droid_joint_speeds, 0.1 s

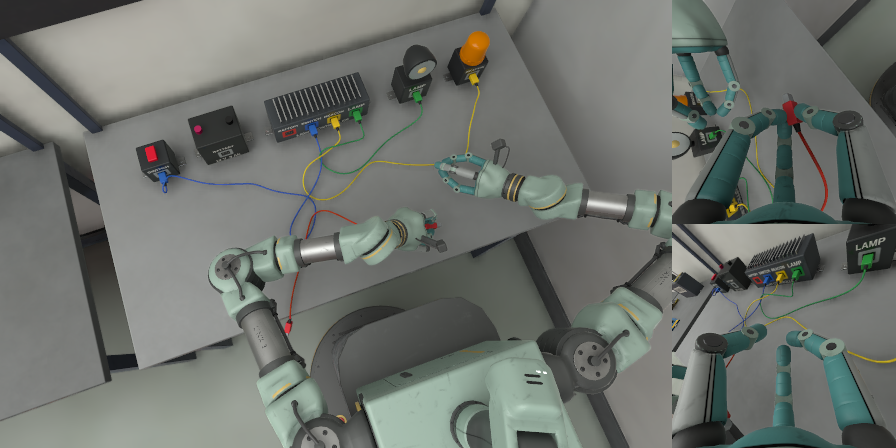R joints 91 76 -119 127 7 -15 -129, 489 -244 140, 68 59 -43, 1 -60 -80, 20, tips 0 -31 147, 10 6 146, -10 5 146. L joints 68 16 -81 122 -145 72 -107, 379 -158 127, 13 -69 -71, -96 10 -27, 6, tips 0 22 146, 5 -2 146, -6 -2 146. Torso joints 405. Base. Camera 200 147 1129, 23 -10 -97, -32 -95 2

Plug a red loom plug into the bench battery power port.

[-0.04, 0.08, 0.02, -0.04, -0.08, 0.14, -0.03, 0.86, 0.000, 0.000, 0.000, 0.000, 0.000, 0.000, 0.000, 0.000, 0.000, 0.02, -0.10, -0.03, -0.04, -0.05, 0.05, 0.04, 0.91, 0.000, 0.000, 0.000, 0.000, 0.000, 0.000, 0.000, 0.000, 0.000, 0.000, 0.002, 0.006, 0.01]
